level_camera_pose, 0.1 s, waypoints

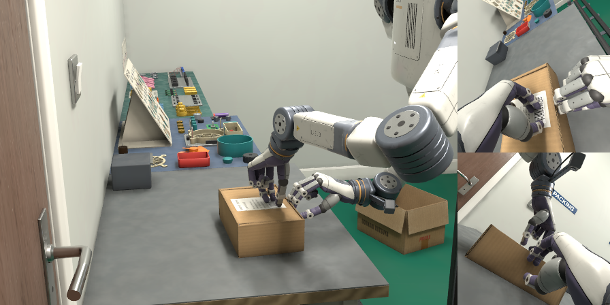R 151 530 1305, -82 55 -16, -54 -84 -10, 20, tips 15 29 125, 24 64 125, 6 64 125, -10 40 66, -21 39 60. L 93 492 1280, 2 100 -4, 50 -4 -86, 21, tips 15 -29 125, 24 -64 126, 7 -65 125, -10 -40 66, -22 -39 60. Base. Camera 582, -1 28 96, 100 2 0
R538632576418555484446416490020t500500500i500500500m500500500r500500500l500500500 L523623570502600496550496414021t500500500i500500500m500500500r500500500l500500500 B500500500

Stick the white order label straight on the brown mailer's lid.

R540627580417553484448415490027t500497500i500506501m500505501l501500499 L527616567503600495550494414024t500503499i500496500m500497501r500500501l501500501 B500499500
